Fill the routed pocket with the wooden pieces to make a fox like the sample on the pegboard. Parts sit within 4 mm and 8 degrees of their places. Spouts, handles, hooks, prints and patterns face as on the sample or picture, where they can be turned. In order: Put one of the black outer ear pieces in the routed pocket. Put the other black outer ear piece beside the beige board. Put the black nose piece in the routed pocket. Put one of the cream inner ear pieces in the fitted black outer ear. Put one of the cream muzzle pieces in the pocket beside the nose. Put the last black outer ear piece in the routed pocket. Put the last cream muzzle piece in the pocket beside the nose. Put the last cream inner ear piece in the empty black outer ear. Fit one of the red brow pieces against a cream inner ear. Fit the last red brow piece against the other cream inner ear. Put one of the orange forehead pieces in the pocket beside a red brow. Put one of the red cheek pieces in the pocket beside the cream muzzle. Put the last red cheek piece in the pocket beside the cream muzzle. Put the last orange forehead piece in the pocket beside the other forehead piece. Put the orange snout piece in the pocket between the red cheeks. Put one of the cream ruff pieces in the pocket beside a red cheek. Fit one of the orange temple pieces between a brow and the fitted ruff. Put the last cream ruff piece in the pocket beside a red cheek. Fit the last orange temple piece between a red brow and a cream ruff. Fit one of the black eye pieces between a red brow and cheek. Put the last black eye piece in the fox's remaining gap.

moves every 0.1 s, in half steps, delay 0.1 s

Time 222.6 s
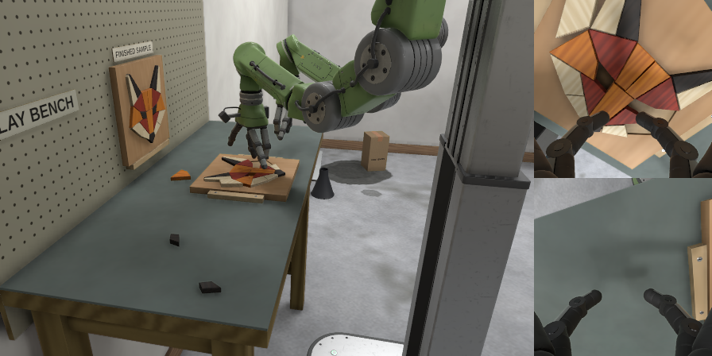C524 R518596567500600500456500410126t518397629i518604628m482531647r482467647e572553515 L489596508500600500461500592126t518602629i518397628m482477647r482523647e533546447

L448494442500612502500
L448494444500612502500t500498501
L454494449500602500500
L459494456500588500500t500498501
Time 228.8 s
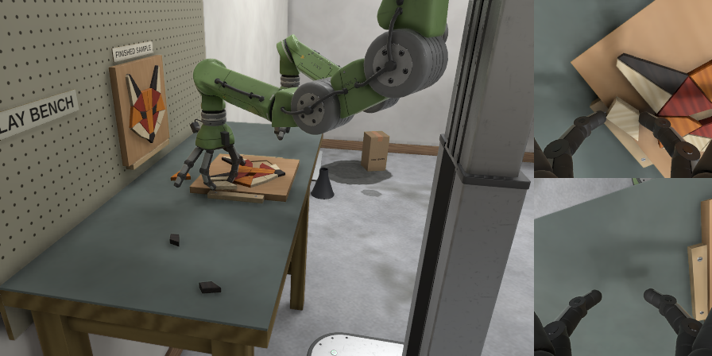C524 R518596567500600500456500410126t518397629i518604628m482531647r482467647e572553515 L469603488500600500572500570126t518603628i518397628m482474647r482526647e527544438

L504478501500494500500
L510482506500486500500
L515484513500476500500
L523492519500464500500
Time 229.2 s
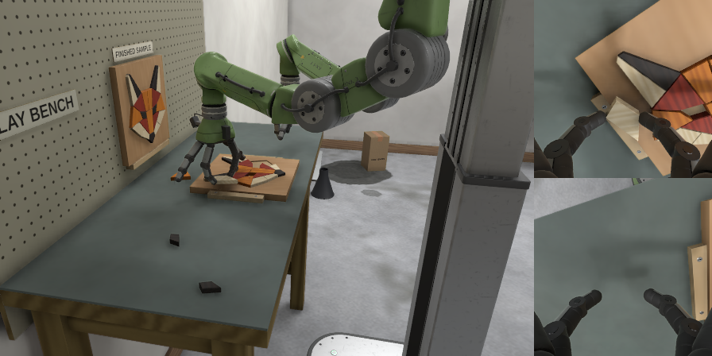C524 R518596567500600500456500410126t518397629i518604628m482531647r482467647e572553515 L469600489500600500568500573126t518603628i518397628m482474647r482526647e528543438

L526494525500454500500
L531498528500446500500
L536498531500440500500
L542498540500428500500
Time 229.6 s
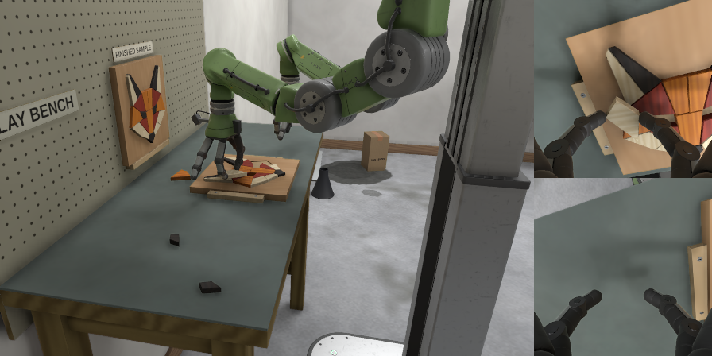C524 R518596567500600500456500410126t518397629i518604628m482531647r482467647e572553515 L474598494500600500543500590126t518603628i518397628m482474647r482526647e529544440

L549498546502416500500
L552498550502408500500
L555500551500404500500
L555500551500406500500
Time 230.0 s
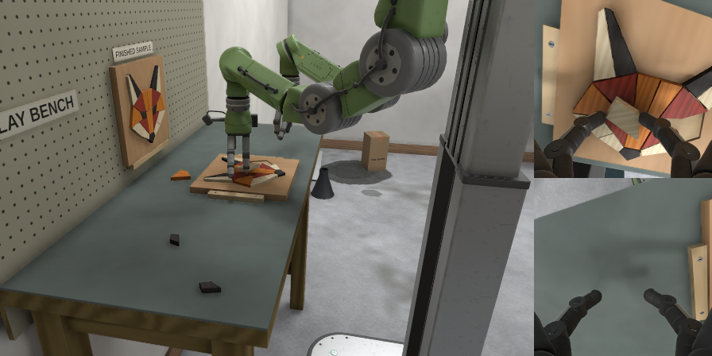C524 R518596567500600500456500410126t518397629i518604628m482531647r482467647e572553515 L484598503500600500487500599126t518603628i518397628m482474647r482526647e532546443

L552500550502408500500
L547498545502414500500
L542496540502422500500
L536498533500436498500
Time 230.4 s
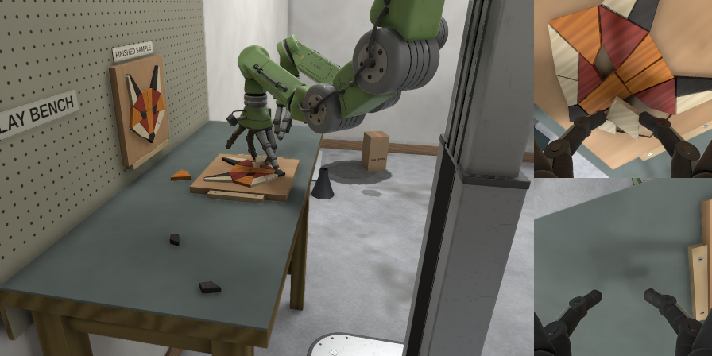C524 R518596567500600500456500410126t518397629i518604628m482531647r482467647e572553515 L494599514500600500430500571126t518603628i518397628m482474647r482526647e534547448

L530500526500448498500
L522498518502462500500
L515498511502476500500
hold
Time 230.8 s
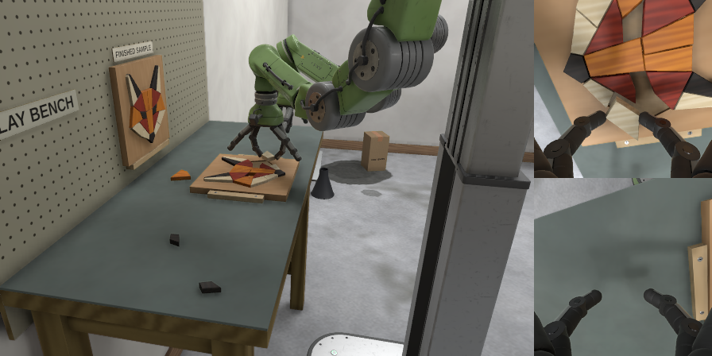C524 R518596567500600500456500410126t518397629i518604628m482531647r482467647e572553515 L500599520500600500408500539126t518603628i518397628m482474647r482526647e535547452

L502498500500496500500
hold
L502500498
hold
